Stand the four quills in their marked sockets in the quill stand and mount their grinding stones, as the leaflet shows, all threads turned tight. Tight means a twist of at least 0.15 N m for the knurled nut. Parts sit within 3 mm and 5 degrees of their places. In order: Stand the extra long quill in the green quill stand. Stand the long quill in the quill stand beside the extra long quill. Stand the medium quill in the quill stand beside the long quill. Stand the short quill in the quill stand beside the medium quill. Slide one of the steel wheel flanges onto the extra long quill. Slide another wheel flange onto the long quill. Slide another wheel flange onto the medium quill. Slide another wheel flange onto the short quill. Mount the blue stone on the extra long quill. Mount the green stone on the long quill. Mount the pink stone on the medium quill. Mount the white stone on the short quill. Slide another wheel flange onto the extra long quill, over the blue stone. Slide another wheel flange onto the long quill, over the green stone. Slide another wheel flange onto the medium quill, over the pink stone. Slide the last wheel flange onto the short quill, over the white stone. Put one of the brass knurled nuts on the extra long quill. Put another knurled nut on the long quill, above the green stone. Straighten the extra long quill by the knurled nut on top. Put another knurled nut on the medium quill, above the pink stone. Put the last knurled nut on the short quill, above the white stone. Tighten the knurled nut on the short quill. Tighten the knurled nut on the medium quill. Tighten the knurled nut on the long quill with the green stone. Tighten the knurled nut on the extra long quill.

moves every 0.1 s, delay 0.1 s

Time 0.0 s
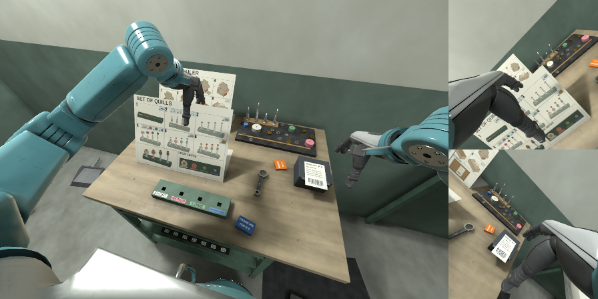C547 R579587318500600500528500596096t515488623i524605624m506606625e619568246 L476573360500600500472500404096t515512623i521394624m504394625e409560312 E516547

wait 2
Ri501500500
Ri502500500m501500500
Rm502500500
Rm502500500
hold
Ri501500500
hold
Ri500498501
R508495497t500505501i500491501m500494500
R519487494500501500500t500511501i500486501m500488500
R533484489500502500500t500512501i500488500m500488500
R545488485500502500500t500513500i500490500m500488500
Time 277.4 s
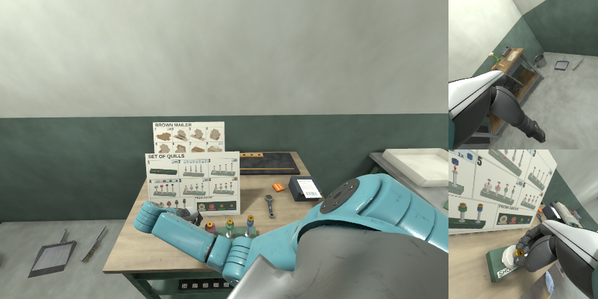C536 R467654335501600500578500562013t515533623i524560625m506561624e513610288 L365576198499600501597501475096t515512623i521394624m504394625e420512127 E454536

R500500500500497500500t501506498i499497499m500498499
R500500500500493500500t500499500i500501500m500501500
R500499500500486501500t500499500i500501500e515504505
R500499500500470501500t500499500i500501500m500502500
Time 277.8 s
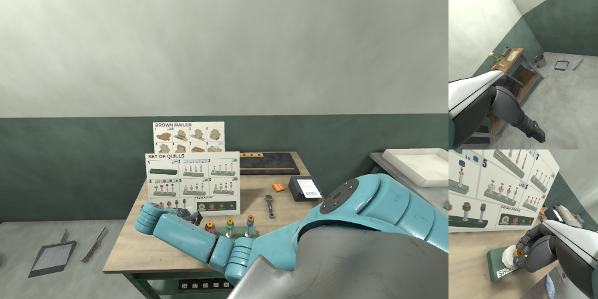C536 R467654335500600500571500571016t515531624i524562625m506562624e516611289 L365577198499600501597501475096t515512623i521394624m504394625e420512127 E454536

R500500500500454500500t500499500i500501500
R500500500500446500500
R501500500500445500500
R501500500500445500500
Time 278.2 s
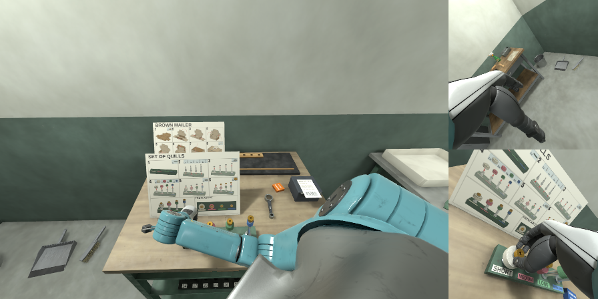C536 R467654335501600500506500600018t515530624i524563625m506564624e537614295 L365577198499600501597501475096t515512623i521394624m504394625e420512127 E454536

R500500500499444500500
R500500500499444501500
R500500500499445501500m500499500e541469544
R500500500499445501500
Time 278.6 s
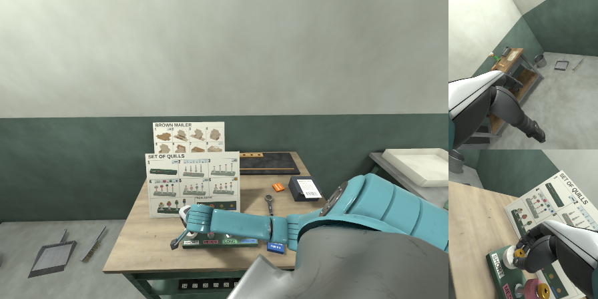C536 R467654334501600501431500572018t515530624i524563625m506564624e556605310 L365577198499600501597501475096t515512623i521394624m504394625e420512127 E454536

R499499501499445500500
R500499501499449501500
R500499502499454501500
R500499503499456500500
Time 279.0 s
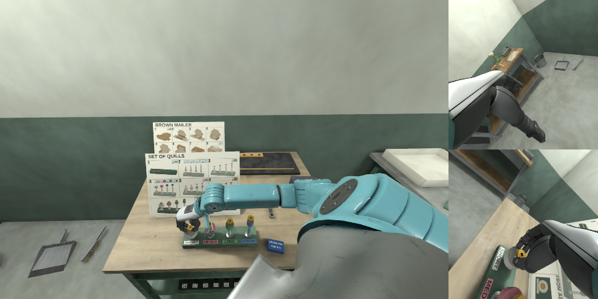C536 R467654334501600501400501505019t515530624i524563625m506564625e560590327 L365576198499600501597501475096t515512623i521394624m504394625e420512127 E454536

R500499504499456500500
R499499503499456501500
R498499501499452501500
R498498501499447500500
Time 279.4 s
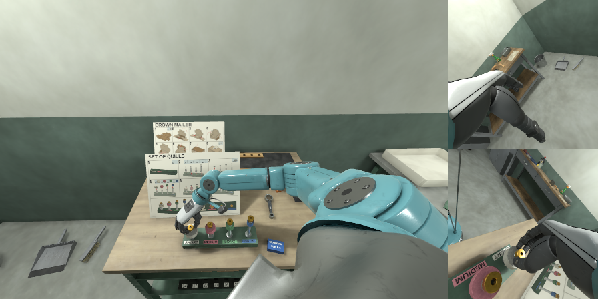C536 R467654335500600501418501443018t515530624i524563625m506563625e550585333 L365576198499600501597501475096t515512623i521394624m504394625e420512127 E454536

R498499500499444500500
R498499500499444500500
R499499500500444500500t499501500
R499499500501444499500
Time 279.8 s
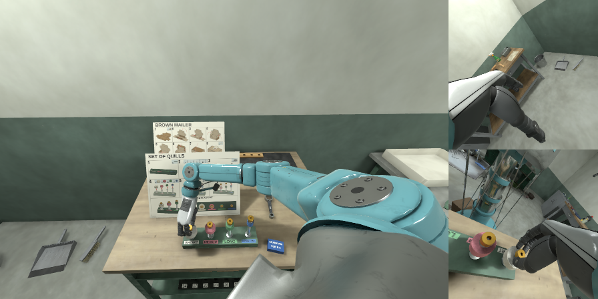C536 R467654335499600499486499401018t515530624i524563625m506563625e528584334 L365576198499600500597501475096t515512623i521394624m504394625e420512127 E454536

R500499500501444499500e446487492
R500499501501444499500t500502499
R499499501501444499500
R499499501501444499500
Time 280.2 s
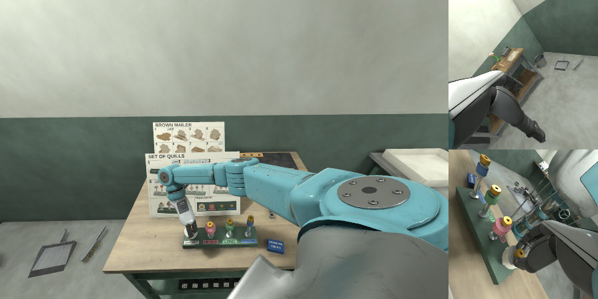C536 R467654334499600499563500422017t515531623i524563625m506563625e509580329 L365577198499600500597501475096t515512623i521394624m504394625e420512127 E454536

R499499501501444499500
R500499501501448499500e491491500
R500499500501467500500t499501500
R500500501501488500500
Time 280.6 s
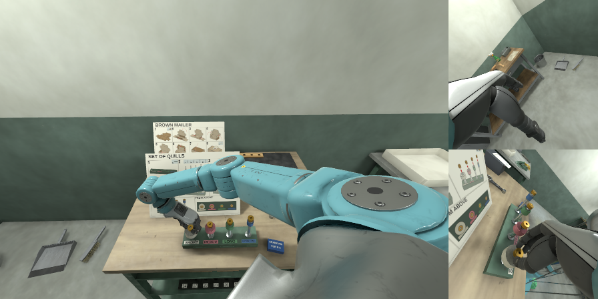C536 R467653335500600499598500480018t515531623i524563625m506563625e504577329 L365576198499600501597501475096t515512623i521394624m504394625e420512127 E454536

hold
R500500500t500501500
hold
Ri500499499
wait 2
Ri499499500
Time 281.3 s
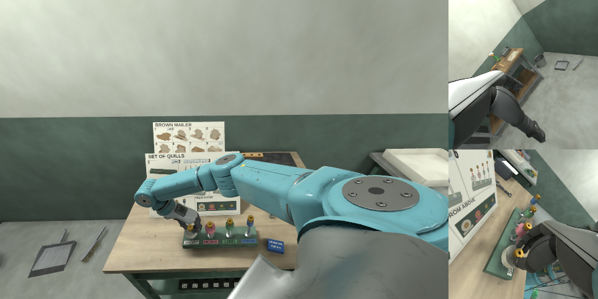C536 R467653335500600500598500481018t514531624i524563625m506563625e504577329 L365576198499600501597501475096t515512623i521394624m504394625e420512127 E454536

R501500501
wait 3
Rt501499501i500501501m500500501
R500500500500501500500t502505499i500498499m500498499
R500501500500503500500t502512497i499494498m500495498
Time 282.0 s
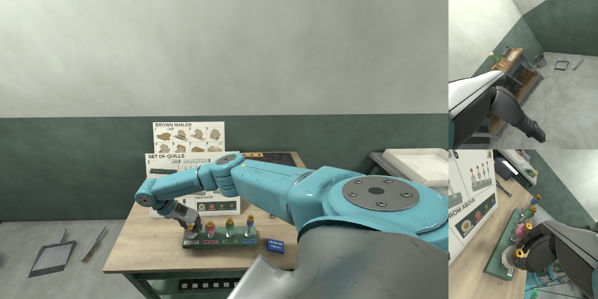C536 R467653335500600500598500480018t514530624i524563625m506563625e504577329 L365576198499600501597501475096t515512623i521394624m504394625e420512127 E454536

R500501500500507500500t502517494i499492497m500493497
R500500500500525500500t502515495
R500500500500545500500i499491497
R500500500500554500500m500494498
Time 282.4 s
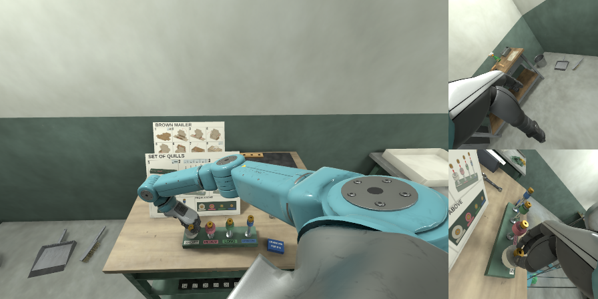C536 R467654335500600500585500447013t514534623i524562625m506561624e505578328 L365576198499600501597501475096t515512623i521394624m504394625e420512127 E454536

R500500500500556500500i498492498e522504510
R500500500500556500500
R501500500500556500500
R501500500500556501500
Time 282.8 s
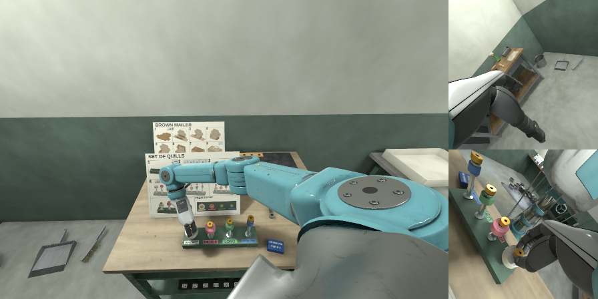C536 R467654335501600500518500402013t514533623i523562625m506560624e518581333 L365576198499600501597501475096t515512623i521394624m504394625e420512127 E454536

R500500500500556501500e556507509
R500500500500556501500
R500500500500556501500
R501500500500554501500
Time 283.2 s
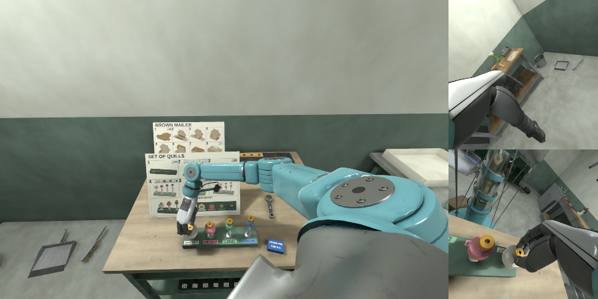C536 R467654335501600501440501420013t514533623i523562625m506560624e541584335 L365577198499600501597501475096t515512623i521394624m504394625e420512127 E454536

R501501499500552501500
R500501498500549501500
R500500497500546501500e529510487
R500500497500544501500t504514496e523524476
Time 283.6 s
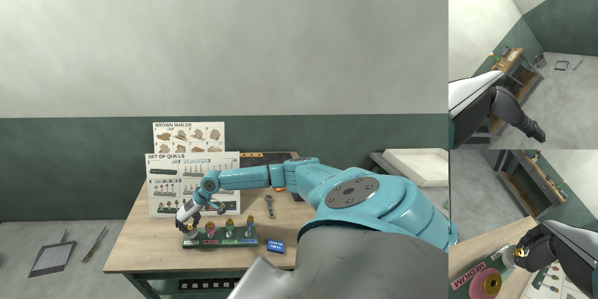C536 R467654335501600500402501480013t514533623i523562625m506560624e557584332 L365576198499600501597501475096t515512623i521394624m504394625e420512127 E454536

R500500498500544500500
R499500498501545500500
R499501499502549500500
R499500499501553500500
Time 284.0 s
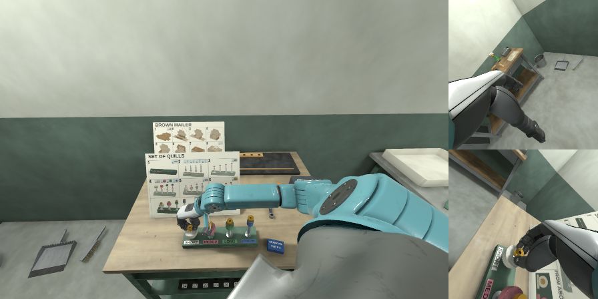C536 R467654335501600499411501546013t514533624i523562625m506560624e561597320 L365576198499600501597501475096t515512623i521394624m504394625e420512127 E454536

R499500500501556500500
R499500500502557500500
R500500499502557499500
R500500499501557499500
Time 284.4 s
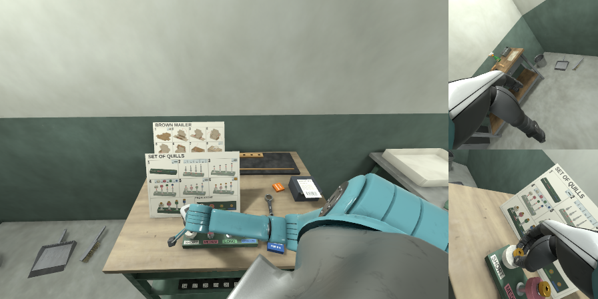C536 R467654335499600499474501596013t515533624i523562625m506560624e547611301 L365576198499600501597501475096t515512623i521394624m504394625e420512127 E454536

R499500499501556499500
R499500499501556499500e440502475
R499500499501556499500
R499500499500555499500
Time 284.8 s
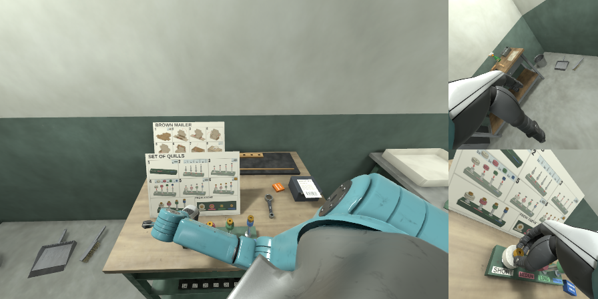C536 R467654335499600500553501585013t515533624i523562625m506560624e523613290 L365576198499600501597501475096t515512623i521394624m504394625e420512127 E454536

R499500499500538499500
R499500499
R500500499500503499500
hold
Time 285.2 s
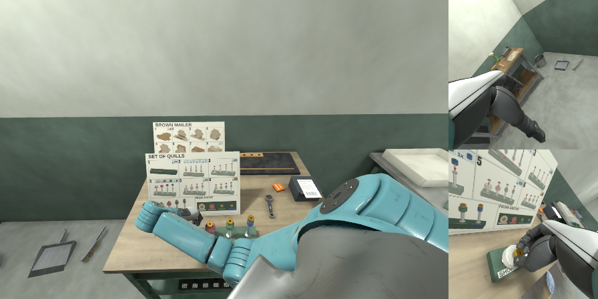C536 R467654335500600500579500562013t515533624i523562625m506560624e513611288 L365576198499600501597501475096t515512623i521394624m504394625e420512127 E454536

R499500500
Rt503510497i499494498m499497498
R499500500500499500500t501504499i500498499m500499499
R500500500500497500500t500499500i500501500m501500500e504500504
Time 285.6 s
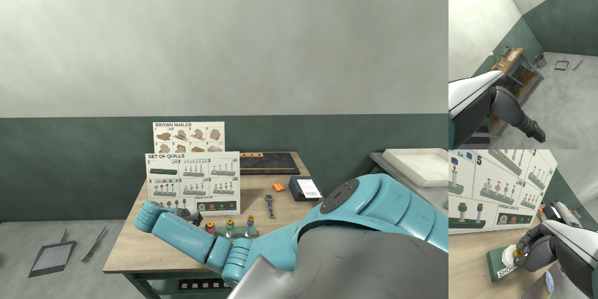C536 R467654335500600500578500562014t515533624i524563625m506560624e512610288 L365576198499600501597501475096t515512623i521394624m504394625e420512127 E454536

R500500501501493500500t500499500i500501500m501501500e510501508
R500500501500488500500t500499500i500502500m500502500
R500500500500474500500t500499500i500501500
R499500500500457500500e543509512
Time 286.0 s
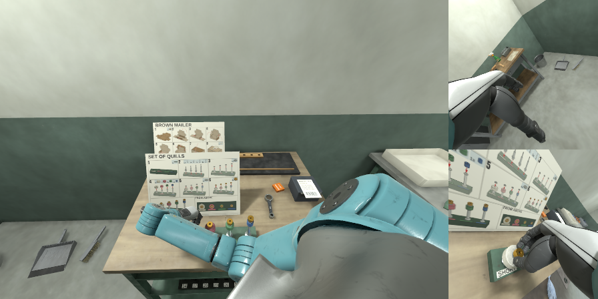C536 R467654335500600500563500577018t515531624i524565625m507562624e519612290 L365577198499600501597501475096t515512623i521394624m504394625e420512127 E454536

R500500500500447500500i500499500
R501500500499444500500
R500500500499444500500
R499500500500445501500
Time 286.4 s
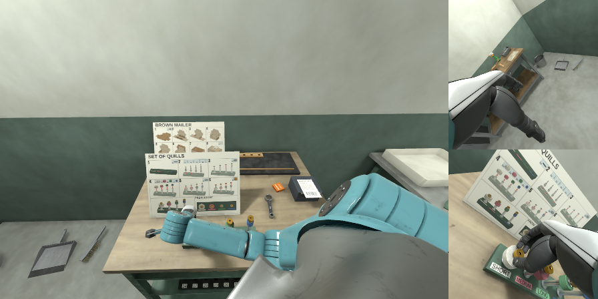C536 R467654335501600500499500600019t515530624i524564625m507563624e536613296 L365576198499600501597501475096t515512623i521394624m504394625e420512127 E454536

R500500500499445501500
R500499500499444501500
R500499500499444501500
R499499500499445501500m500499500
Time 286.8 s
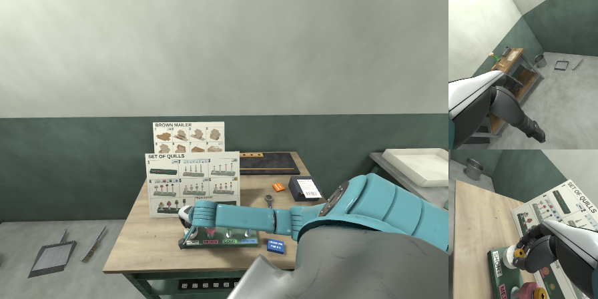C536 R467654334501600501420501560019t515530624i524564625m506563624e559602315 L365576198499600501597501475096t515512623i521394624m504394625e420512127 E454536

R500499501499448501500
R500499502499453501500
R500499503499456500500
R500499503499457500500
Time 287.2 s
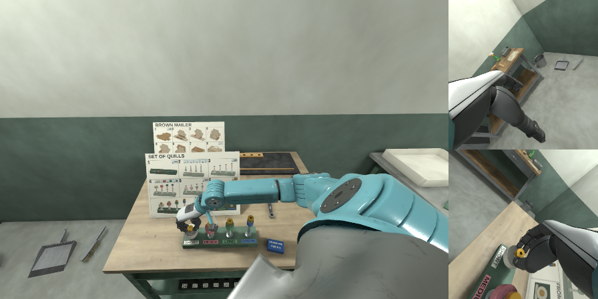C536 R467654334501600501400501500019t515530624i524564625m506563624e560590327 L365576198499600501597501475096t515512623i521394624m504394625e420512127 E454536

R499499502499457501500
R498499501499454501500
R498499500499449500500
R499499500499445500500
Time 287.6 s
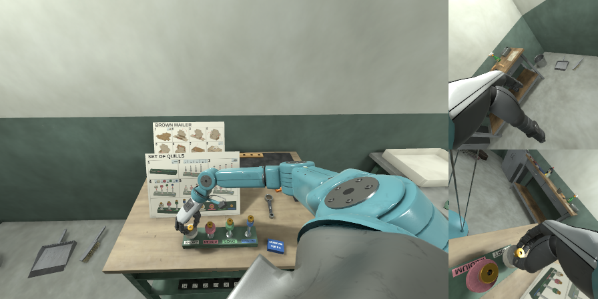C536 R467654335500600500427501431018t515530624i524564625m506562624e546585334 L365576198499600501597501475096t515512623i521394624m504394625e420512127 E454536

R499499500500444500500
R499499500500444500500
R499499500500444499500 L500500500
R499499500501444499500t500501500e445487493
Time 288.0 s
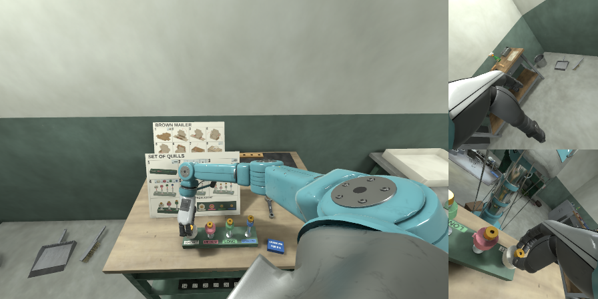C536 R467654335499600499500499400019t515530624i524564625m506562624e523583333 L365576198499600500597501475096t515512623i521394624m504394625e420512127 E454536

R500500500501444499500
R500500501501444499500t500502499
R500499500501444499500t499502499
R500499500501444500500
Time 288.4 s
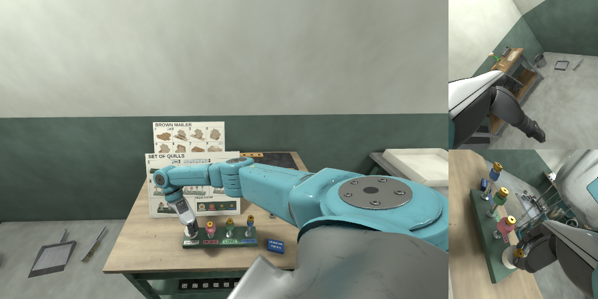C536 R467654335500600499566500425018t515530624i524564625m506562624e509580330 L365576198499600500597501475096t515512623i521394624m504394625e420512127 E454536

R500500501501445500500e489492498
R499500501501461500500
R500500500501483499500
hold
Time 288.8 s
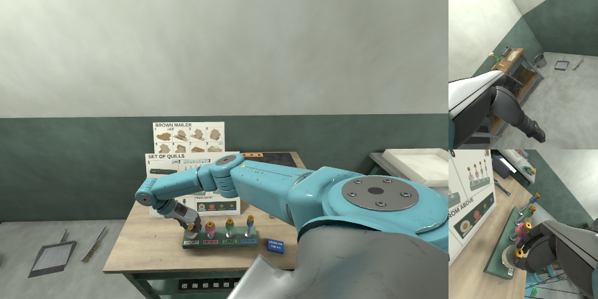C536 R467654335500600500598500481018t514531623i524564625m506562624e504577328 L365577198499600501597501475096t515512623i521394624m504394625e420512127 E454536

R500501500500500500500
Rt500501500
hold
Rt501498501m500502501
Rt501499501i500501500
